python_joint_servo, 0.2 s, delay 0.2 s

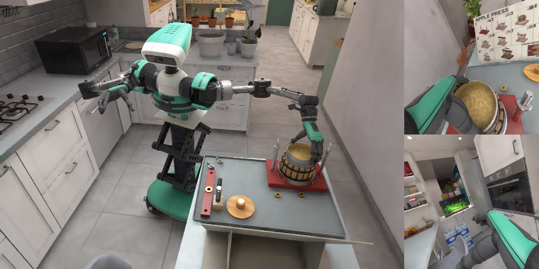R joints 90 38 -62 136 -156 88 -53, 468 18 314, 59 68 -44, 81 -49 32, 96, tips 15 -12 123, 21 106 124, 4 106 125, -13 107 122, -28 104 102. L joints 98 131 -76 86 100 -66 10, 197 740 152, 23 -19 -95, -64 -77 0, 96, tips 15 19 120, 21 -112 120, 4 -112 123, -12 -107 122, -28 -104 102. Torso joints 253. Base. Camera 1086 733 826, -71 -37 -59, -46 89 0
right.servo_j([1.569, 0.659, -1.079, 2.370, -2.718, 1.536, -0.918])
right.gripper.move(0.096)
right.move_thumb(0.015, -0.012, 0.123)
right.move_index(0.021, 0.106, 0.124)
right.move_middle(0.004, 0.106, 0.125)
right.move_ring(-0.013, 0.107, 0.122)
right.move_little(-0.028, 0.104, 0.102)
left.servo_j([1.710, 2.294, -1.326, 1.508, 1.748, -1.155, 0.167])
left.gripper.move(0.096)
left.move_thumb(0.015, 0.019, 0.120)
left.move_index(0.021, -0.112, 0.120)
left.move_middle(0.004, -0.112, 0.123)
left.move_ring(-0.012, -0.107, 0.122)
left.move_little(-0.028, -0.104, 0.102)
torso.move(0.253)
base.move(0.000, 0.000, 0.000)

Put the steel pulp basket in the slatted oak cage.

right.servo_j([1.569, 0.659, -1.080, 2.369, -2.719, 1.536, -0.918])
left.servo_j([1.719, 2.299, -1.361, 1.512, 1.747, -1.131, 0.160])
left.move_thumb(0.013, 0.000, 0.124)
left.move_index(0.020, -0.092, 0.126)
left.move_middle(0.005, -0.098, 0.125)
left.move_ring(-0.012, -0.100, 0.123)
left.move_little(-0.028, -0.104, 0.103)
